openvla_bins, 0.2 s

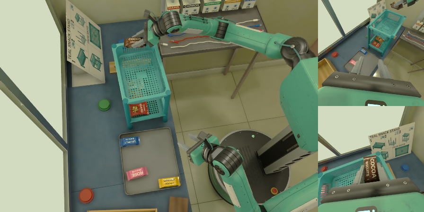R -110 -296 1274, -80 27 54, -1 -90 43, 35. L 102 130 1038, -54 -21 82, 76 -53 37, 45. Base. Camera 1433, 3 -43 -90

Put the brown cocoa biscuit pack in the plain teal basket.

128 129 127 128 128 128 81 128 128 128 128 128 128 104 128 128 128
